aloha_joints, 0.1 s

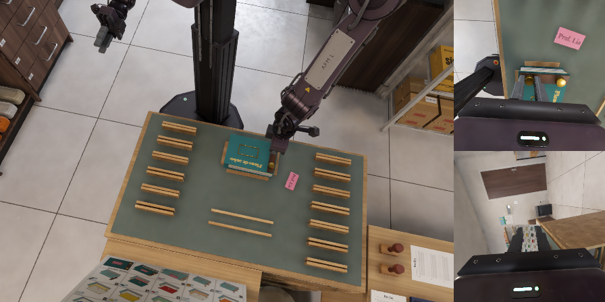R joints -62 34 -14 122 13 26 -76, 289 -160 158, 90 41 -14, -15 0 -99, 26. L joints 20 109 -89 116 -21 -6 -151, 145 494 70, 0 0 -100, 89 45 0, 19. Torso joints 905. Base. Camera 604 609 988, -34 -22 -91, -65 76 6
[0.343, 1.905, -1.553, 2.021, -0.359, -0.106, -2.632, 0.17, -1.078, 0.600, -0.243, 2.121, 0.232, 0.456, -1.330, 0.23, 0.905, 0.000, 0.000, 0.000]

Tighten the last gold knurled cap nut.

[0.342, 1.906, -1.554, 2.020, -0.359, -0.104, -2.633, 0.27, -1.078, 0.600, -0.243, 2.121, 0.232, 0.457, -1.331, 0.23, 0.905, 0.000, 0.000, 0.000]
